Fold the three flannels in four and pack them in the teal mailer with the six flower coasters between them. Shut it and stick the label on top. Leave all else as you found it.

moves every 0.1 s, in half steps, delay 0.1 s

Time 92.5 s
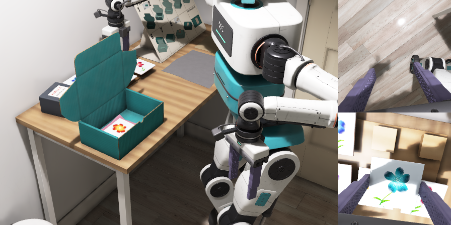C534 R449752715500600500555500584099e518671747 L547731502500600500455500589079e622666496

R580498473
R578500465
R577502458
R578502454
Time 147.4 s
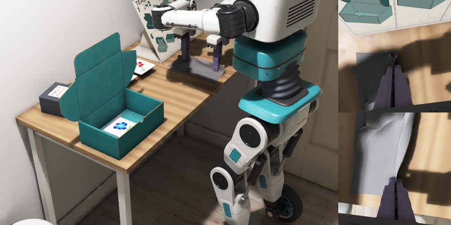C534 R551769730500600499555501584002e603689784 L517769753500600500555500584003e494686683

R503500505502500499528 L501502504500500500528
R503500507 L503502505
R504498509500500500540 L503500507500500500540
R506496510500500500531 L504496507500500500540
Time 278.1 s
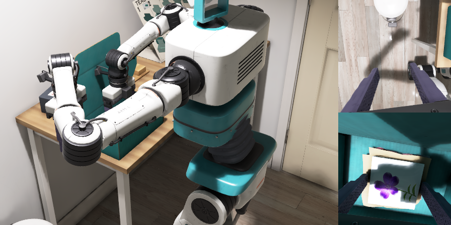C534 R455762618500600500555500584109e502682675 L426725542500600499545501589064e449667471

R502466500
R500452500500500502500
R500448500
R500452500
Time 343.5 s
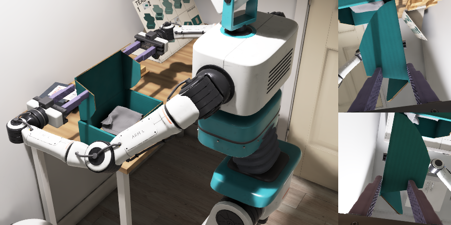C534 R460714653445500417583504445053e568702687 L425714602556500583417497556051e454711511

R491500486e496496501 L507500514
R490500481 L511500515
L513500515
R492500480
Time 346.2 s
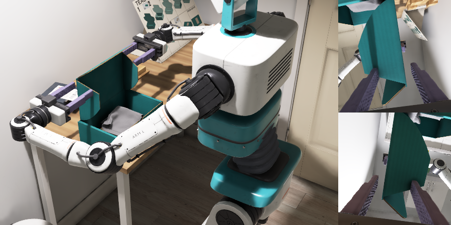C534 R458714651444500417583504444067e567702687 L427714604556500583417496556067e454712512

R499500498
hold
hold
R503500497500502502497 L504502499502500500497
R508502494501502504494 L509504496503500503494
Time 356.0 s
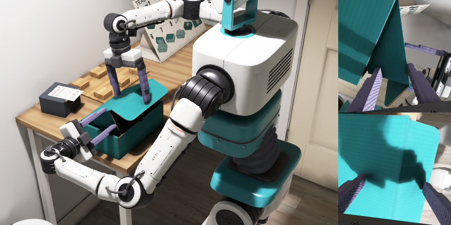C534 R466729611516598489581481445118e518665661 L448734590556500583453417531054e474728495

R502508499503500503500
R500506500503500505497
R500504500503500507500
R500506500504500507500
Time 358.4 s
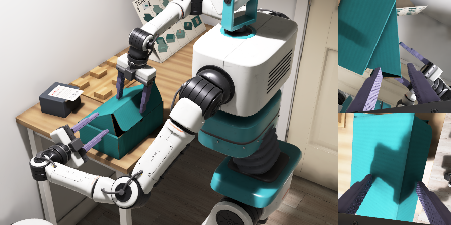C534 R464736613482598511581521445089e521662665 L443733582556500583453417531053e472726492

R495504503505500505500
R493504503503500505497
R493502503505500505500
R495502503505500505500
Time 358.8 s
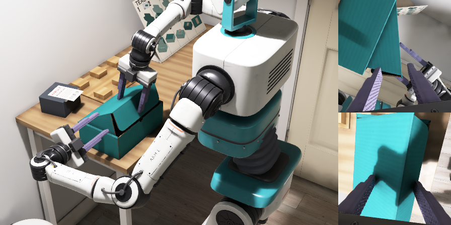C534 R464737613478597514580526446079e521661664 L443733582556500583453417531053e472726492

R495502503503500505500
R495502503501500504500
hold
R498502501501500502497
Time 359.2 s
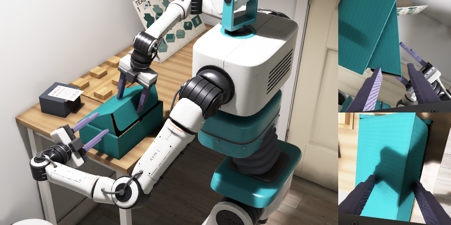C534 R463737613476596516579529447079e521661664 L443733582556500583453417531053e472726492

hold
hold
hold
hold
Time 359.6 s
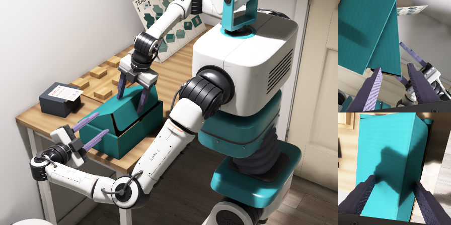C534 R463737613475596516579529447076e521661664 L443733582556500583453417531053e472726492

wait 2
R498504501
R497506503503502503500
R497508503505502505500
R498508501505500505500
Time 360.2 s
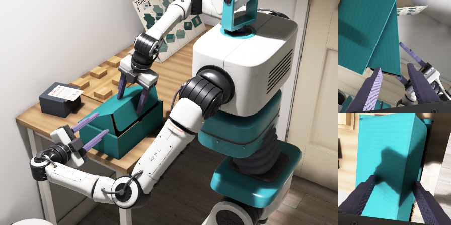C534 R463738613474595518578532447076e521661664 L443733582556500583453417531053e472726492

R500510500504500507500
R500512498504500507500
R500512498504500507500
R500510498505500505500
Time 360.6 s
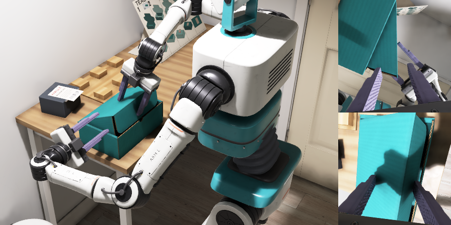C534 R464739613470593520577536448076e520662664 L443733582556500583453417531053e472726492

R500510500503500505500
R500508500503500505500
R500506500
hold
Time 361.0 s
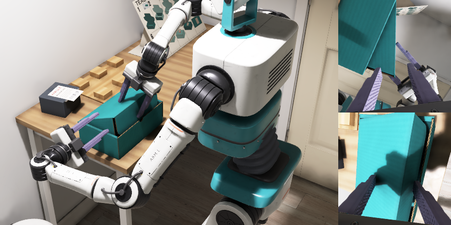C534 R464741613467592522576540448076e520662663 L443733582556500583453417531053e472726492

hold
R500504502500500500497
R500504502500500500509
R502506500499500498508
R502508500497500493500
R504510499494500490500
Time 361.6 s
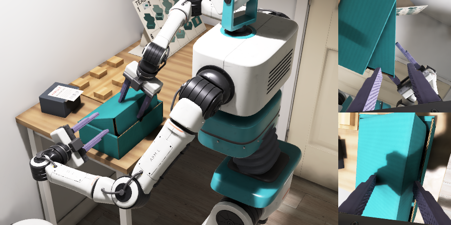C534 R464741613467592522576539449075e520662663 L443733582556500583453417531053e472726492

R504508499491500488500
R504508499488500483500
R504508499488500481500
R505510497488500481510
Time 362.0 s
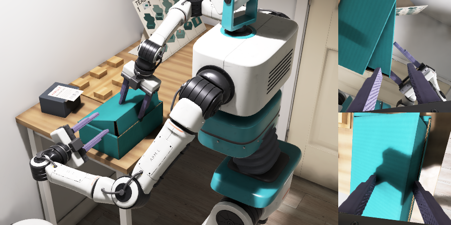C534 R465742612475595517579530447075e521664664 L443733582556500583453417531053e472726492

R507510496488502481500
R507510496488500481503
R507510497488500483500
R505510497488500483500
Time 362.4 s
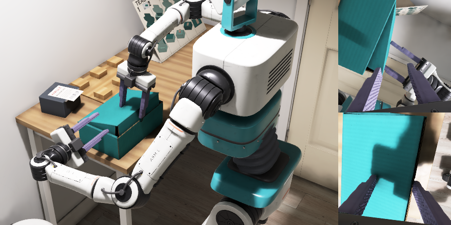C534 R466743612489599508582513445082e521667664 L443733582556500583453417531053e472726492

R505510497490500483500
R505510495489500485500
R503510497491500488500
R503510497491500488500
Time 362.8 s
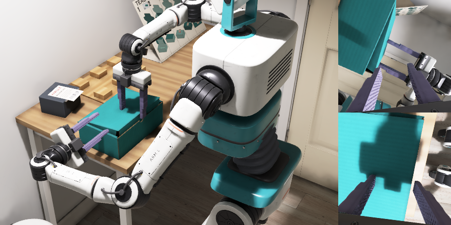C534 R466745612499600501583502444078e520669664 L443733582556500583453417531053e472726492

R503508497493500488500
R502508499494500490500
R502506499494500492500
R502506499496500493500
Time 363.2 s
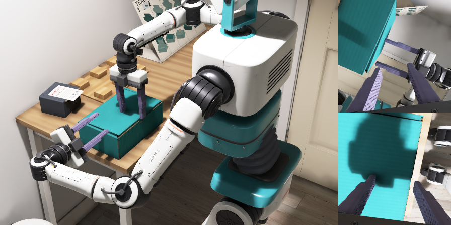C534 R466746612506600496582492444078e519671662 L443733582556500583453417531053e472726492

R502506499497500495500
R502504499
hold
hold
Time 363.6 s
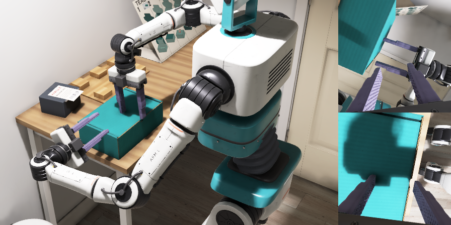C534 R466747612509599494582489444078e519672662 L443733582556500583453417531053e472726492

R502496499
R502490499
R500484498
R500480498
R500478500
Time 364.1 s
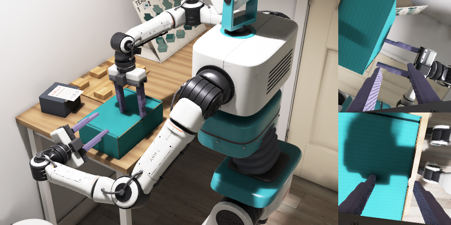C534 R467745611509599493582489444078e519671662 L443733582556500583453417531053e472726492

R500480500
R500482500
R500486500
R500492500
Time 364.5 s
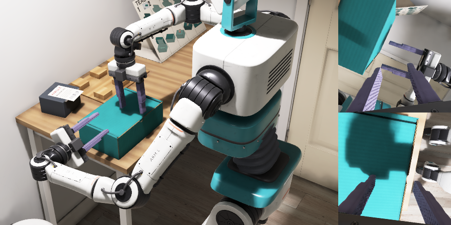C534 R467740611509599493582488444078e519669662 L443733582556500583453417531053e472726492

hold
hold
B501500500
B509500500
B524500500
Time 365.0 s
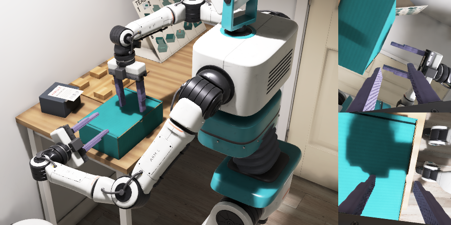C534 R466739611509599493582488444078e519668662 L443733582556500583453417531053e472726492

B539500500
B549500500
B553500500
B550500501
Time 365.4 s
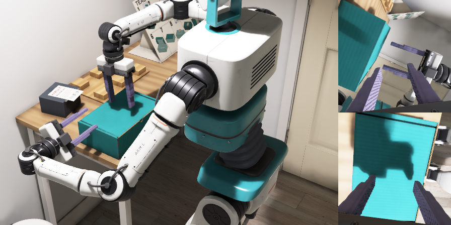C534 R451739621509599493582489444078e502669674 L428733592556500583453417531053e455726504

B540500501
B525500500
B509500500
hold
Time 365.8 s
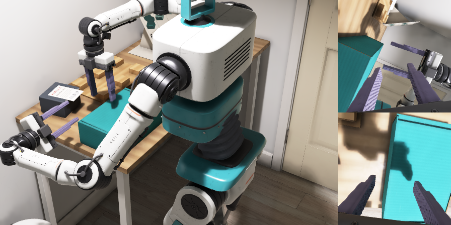C534 R439740630510599493582488444078e491669680 L415734600556500583453417532053e445726510

hold
hold
hold
hold
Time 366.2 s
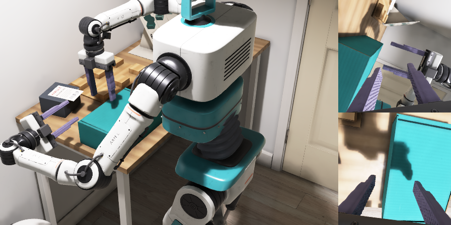C534 R439739629510599493582488444078e492669680 L416733600556500583453417531053e445726510

hold
R500498500500496500500 L498500501497500495500
R502498499500492500497 L497502503494500488500
R503498497500490500500 L497502505493498486500
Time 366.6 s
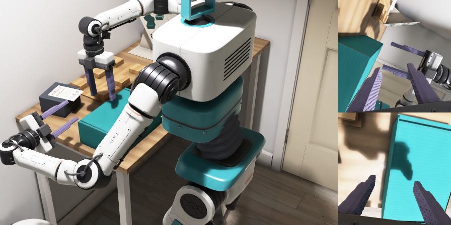C534 R439739629510599494584488447078e491668680 L415733600556499583450420533053e444726511

R502496499500490502500 L497502505491498484500
R502496499500488502500 L495502505490500483500
R502496499500488502500 L492502506490500481497
R504496499500486500500 L492502508488498479500
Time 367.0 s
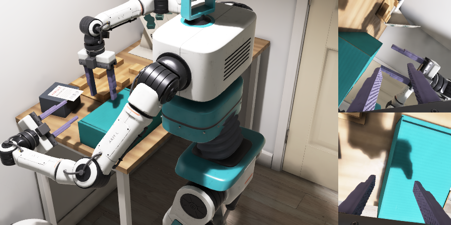C534 R440738629509599494588489454078e492668680 L414734601555498583440430538053e443725512

R504494499500484500500 L492502508487498478500
R505494497500484502496 L492502508487498476500
R505496497500484502494 L494504509487498475500
R504496499500482500500 L494504509485498474497
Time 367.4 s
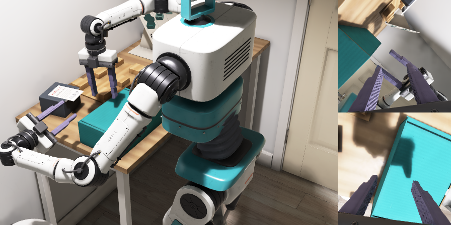C534 R441737628509600495593490465069e492667681 L412735603553496584428446543050e443725513

R504494499500482500500 L492502508485498474496
R505492497500482502500 L490502510484498472500
R505494497500480502496 L490504510484498472500
R505494497500478502500 L491504510484498472500
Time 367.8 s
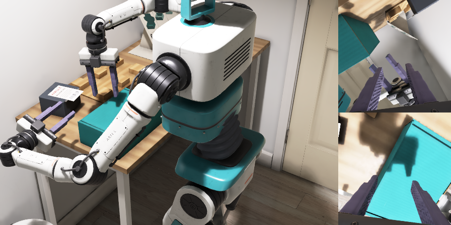C534 R442736628508600496597491479065e492667681 L410735605551495586418468547046e441725514

R505494497500478502500 L491504510482498469497
R505492497500480502500 L489504512482496469500
R505492497500478502495 L489504512482496469500
R505494497500478502500 L490506510483498467500
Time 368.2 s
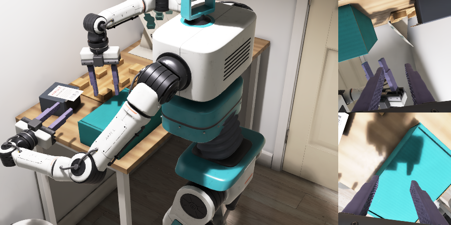C534 R443734627507600497600493496060e492666681 L408736608549495587413494548043e441724514

R505494497500478502500 L489506512481498467496
R505492495500478500500 L489504512481498467500
R507492496500476500495 L489504512483498467500
R507492496500476502500 L491508514483496467500
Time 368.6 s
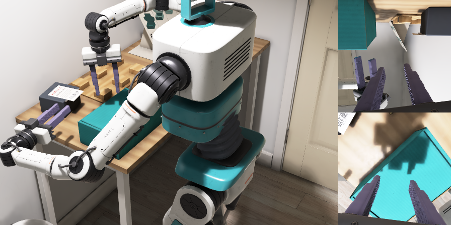C534 R444733626507600498599493511055e492665681 L406737610546495588414519547039e439723515

R505494497500478502500 L492510517481496467496
R505494497500478502500 L494510519481498467500
R505492497500476502495 L491512521481498467500
R507492497500478502500 L493512521481498467500
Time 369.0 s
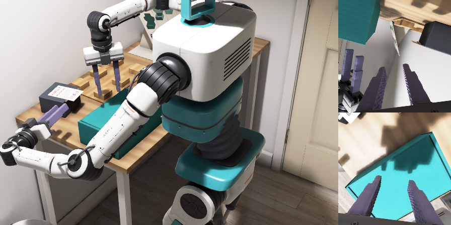C534 R445731625505600499595495531050e493664681 L404739614543496590423550539035e438723517

R507492497500478502500 L494514519483498467497
R505492497500478502500 L494512519483496467500
R505494497500478502496 L494512519483496467500
R505494495500478500500 L494512519482498469500
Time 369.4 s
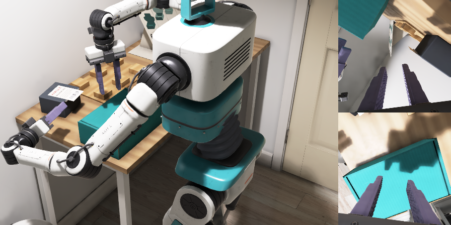C534 R447730625504600499589497546046e493664682 L403742618540497591438573530032e437723520

R505492497500480500500 L494514517482498469496
R505494497500480502500 L494512517482498469500
R505494497500480502496 L494512517484498472500
R505494497500480502500 L494510517484498472500
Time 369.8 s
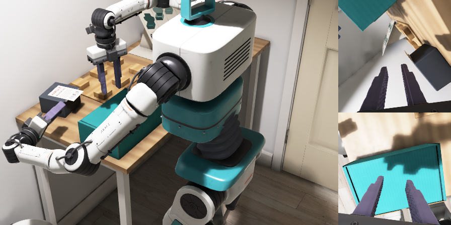C534 R448728624503600500581498558042e493663682 L401745622539499592454587520028e436722522

R505494497500480502500 L494512517484498472500
R505494497500482502500 L496512518485498474500
R503494497500484500496 L498512518487498476496
R503496497500484500500 L500512525487498476500
